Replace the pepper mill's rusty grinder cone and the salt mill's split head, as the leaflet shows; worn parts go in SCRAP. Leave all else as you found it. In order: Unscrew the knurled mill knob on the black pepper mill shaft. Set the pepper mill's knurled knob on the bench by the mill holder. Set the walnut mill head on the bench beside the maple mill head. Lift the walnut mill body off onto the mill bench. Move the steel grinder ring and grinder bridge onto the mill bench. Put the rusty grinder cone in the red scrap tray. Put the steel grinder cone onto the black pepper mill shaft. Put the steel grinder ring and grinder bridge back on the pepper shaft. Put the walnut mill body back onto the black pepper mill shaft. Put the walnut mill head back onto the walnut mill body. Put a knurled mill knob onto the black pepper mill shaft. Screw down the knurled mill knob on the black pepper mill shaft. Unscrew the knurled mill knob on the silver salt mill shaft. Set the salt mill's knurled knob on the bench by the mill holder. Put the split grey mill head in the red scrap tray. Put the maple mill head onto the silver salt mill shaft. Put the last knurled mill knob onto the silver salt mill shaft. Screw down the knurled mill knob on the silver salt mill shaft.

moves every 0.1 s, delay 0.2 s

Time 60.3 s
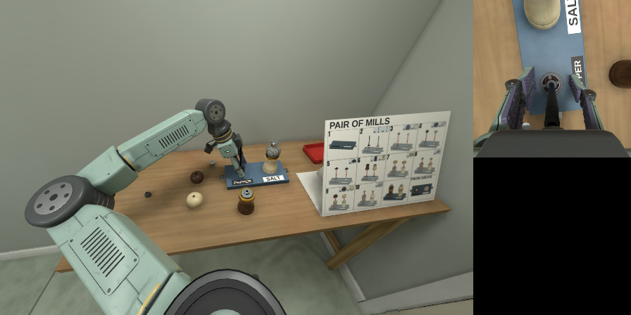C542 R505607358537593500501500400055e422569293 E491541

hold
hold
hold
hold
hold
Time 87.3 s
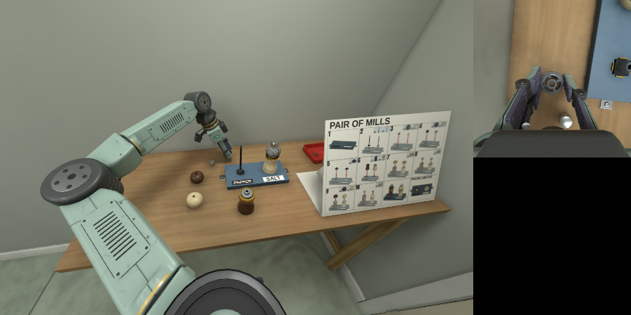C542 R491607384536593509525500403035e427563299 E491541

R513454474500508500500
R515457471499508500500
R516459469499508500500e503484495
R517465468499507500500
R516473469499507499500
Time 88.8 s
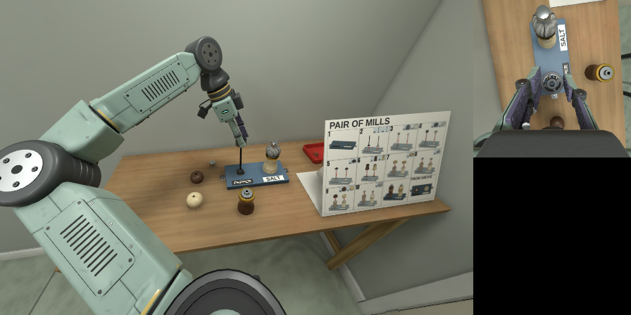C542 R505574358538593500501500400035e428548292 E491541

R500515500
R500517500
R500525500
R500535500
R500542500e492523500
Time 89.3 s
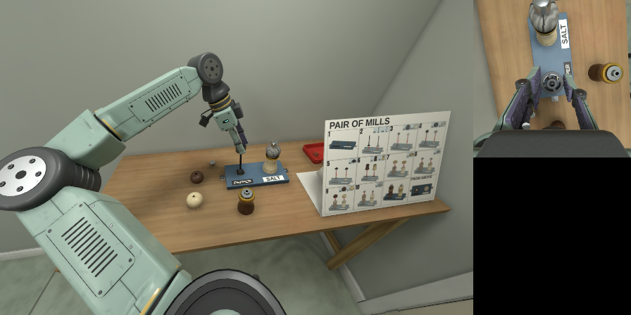C542 R505582358537593500501500400035e426551291 E491541

R500541500
R500535500
R500527499
R500517500
R500511500
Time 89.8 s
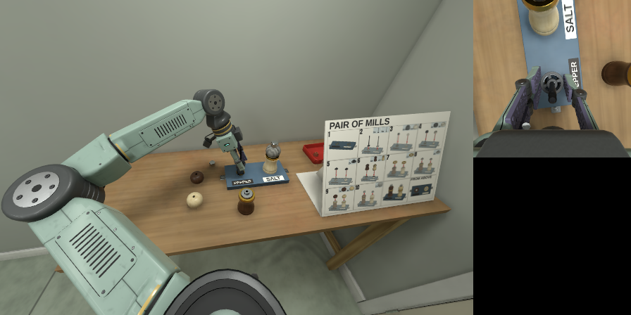C542 R505602358538593500501500400035e422561291 E491541

R500505500
hold
hold
R500501500500500500519
hold
hold
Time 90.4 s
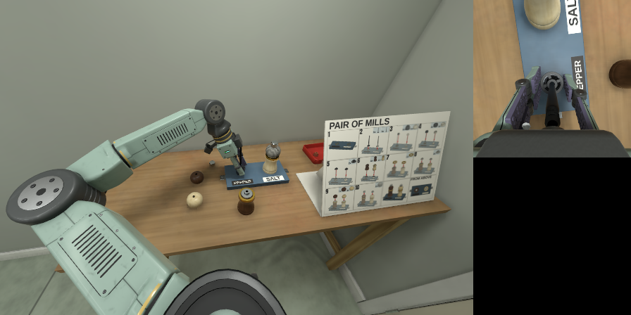C542 R505607358538593500501500400035e422563291 E491541

hold
hold
hold
R495494500
R488482500
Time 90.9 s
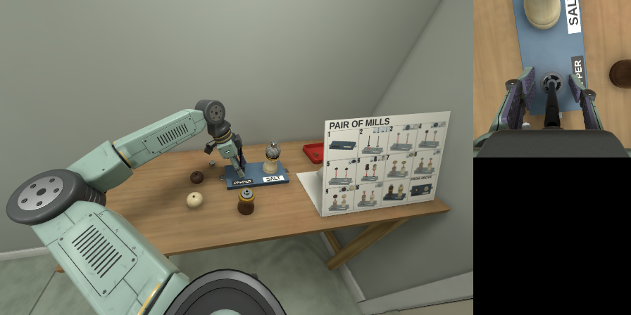C542 R505608358538593500501500400055e422564291 E491541

R481476493500502502500
R476478481500506506500
R476480469500509509520
R479479459501511511500e494482475
R490478452501512512500e497480477
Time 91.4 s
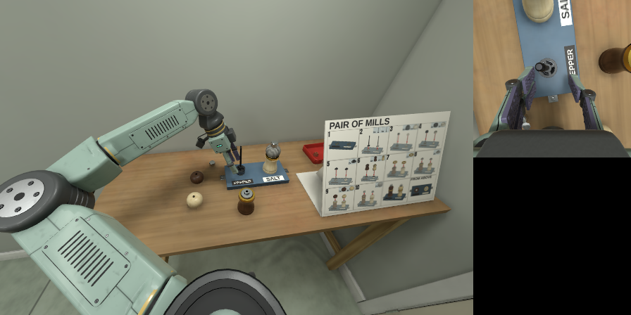C542 R498599354534594499498500400055e420559286 E491541

R504479451501512513500e502476484
R519482455501512513500
R532488463502512512500
R536495471502511510500e520477520
R531502481501508508500e517492528
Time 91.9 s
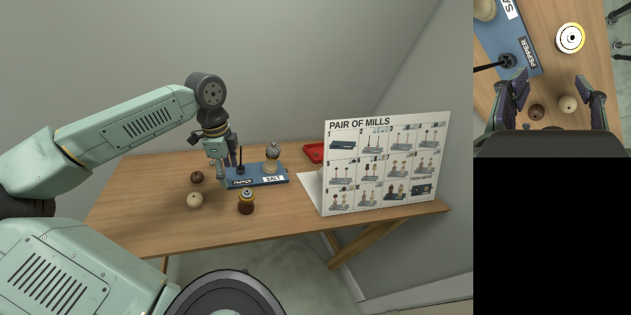C542 R496588331513599498477501403075e420547276 E491541

R521505490500505505500e511502526
R509504497
R502501500500501500500
R500500500
hold
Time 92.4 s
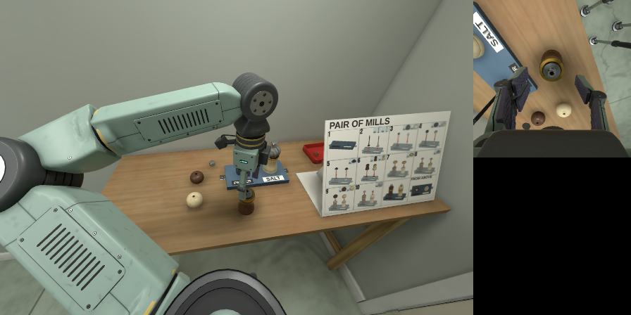C542 R509588322499600500465500406075e427542286 E491541

R501506500
R501517500
R501526499
R500527499
R500522500
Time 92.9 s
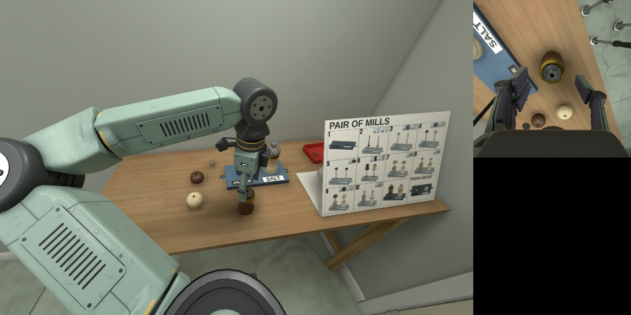C542 R509590322500600500465500406075e427543287 E491541

R500515500
R500509500
hold
hold
R500499500500500500460
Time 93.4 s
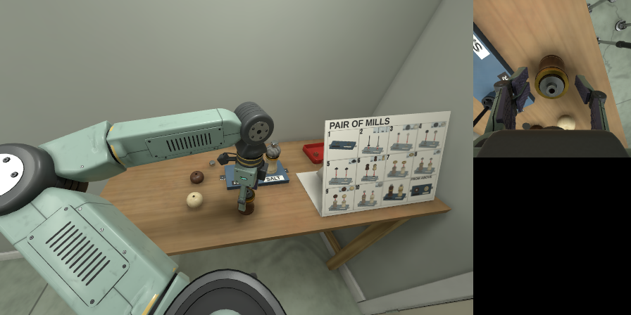C542 R509602322500600500464500407075e426546288 E491541

hold
hold
hold
hold
hold
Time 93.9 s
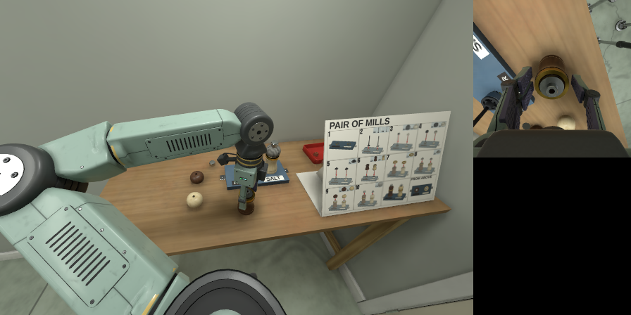C542 R509602322500600500464500407063e426546288 E491541

hold
hold
hold
hold
R500487501500499500500e501498500
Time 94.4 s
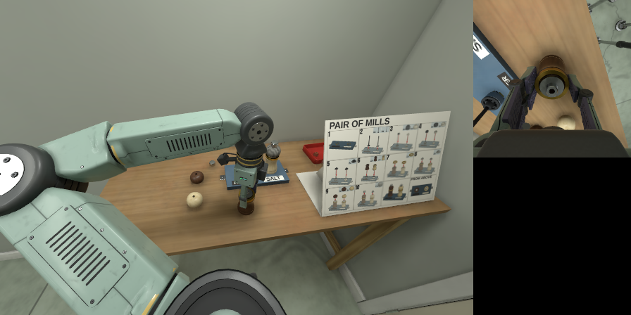C542 R509602322500600500464500407049e426546288 E491541

R500474504500498500500
R499464511500496500500
R498459519500495500500
R497458525500495500500
R497460527500495500500e513485507
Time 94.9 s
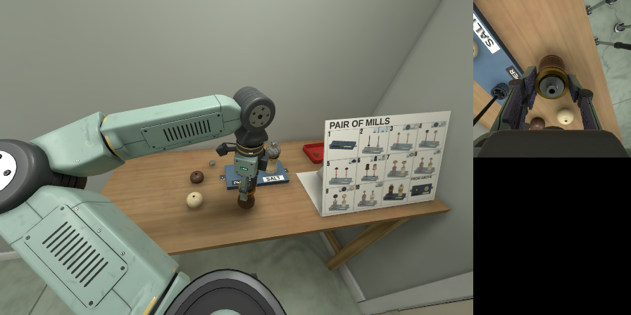C542 R509592324500600500468500405049e427543287 E491541

R497462530500495500500e515486510
R497463532501495500500e517485510
R496465534501494501500e519485511
R496468536501494501500
R496474537500495500500
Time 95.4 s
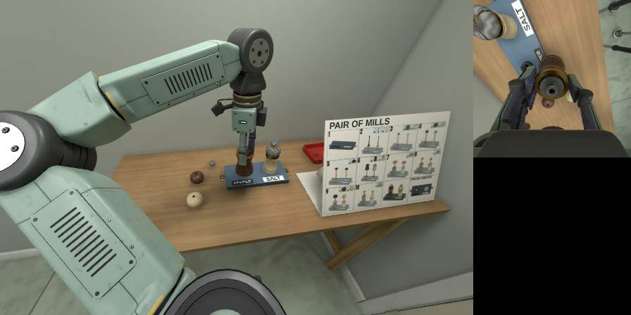C542 R507573337501600499476499403049e435534291 E491541

R497484532501496500500
R497498523501497501500
R498508514501497501500
R500508506
R500503502
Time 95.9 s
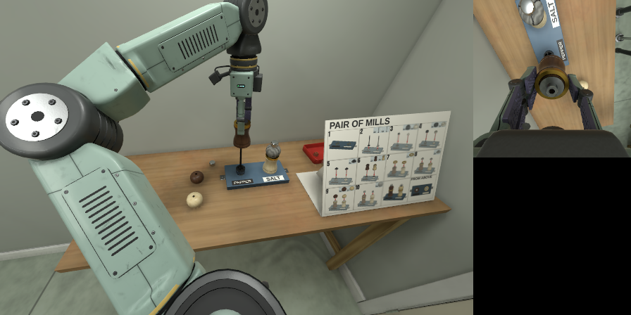C542 R505560356500600499485499401049e444530298 E491541

hold
hold
R500504500
R500509500
R499518500
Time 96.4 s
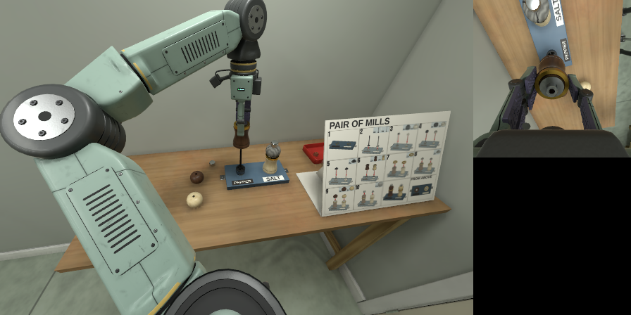C542 R505562358500600500487500401049e444530298 E491541

R500527500
R500535499
R500537500e489518503
R500530500
R500523500
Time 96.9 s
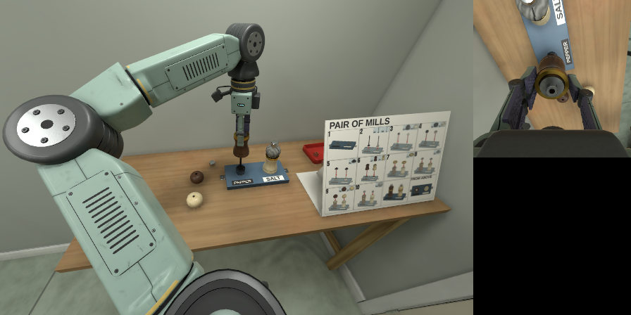C542 R505571358500600500487500401049e441534299 E491541

R500515499
R500513499
R500517500
R500521501
R500520500
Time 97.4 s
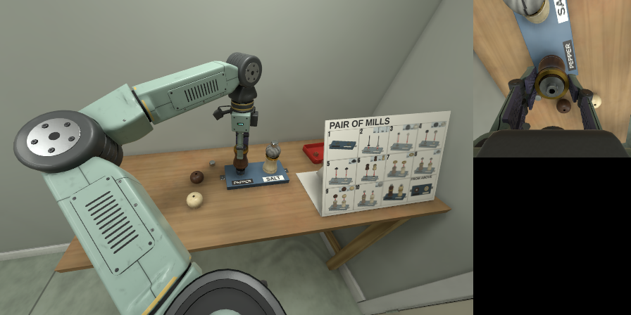C542 R505586357500600500487500401049e438540300 E491541

R500517500
R500513499
R500510500
R500505500
hold
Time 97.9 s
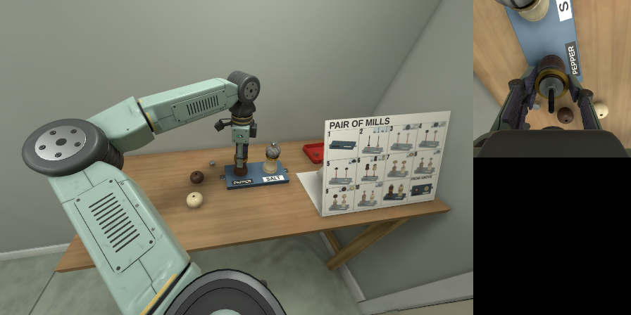C542 R505596357500600500487500401049e436544300 E491541

hold
R500502500500500500526
hold
hold
hold
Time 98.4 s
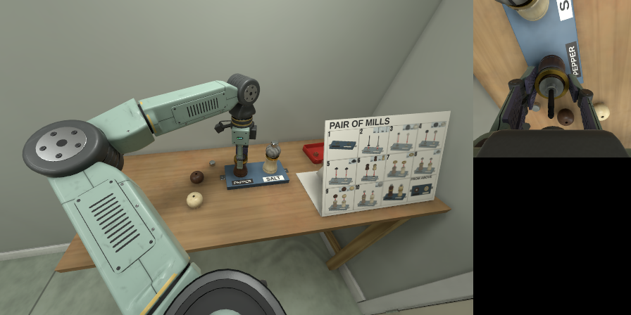C542 R505597357500600500487500401049e436544300 E491541

hold
hold
R500493500
R500480500
R495470500500499500500
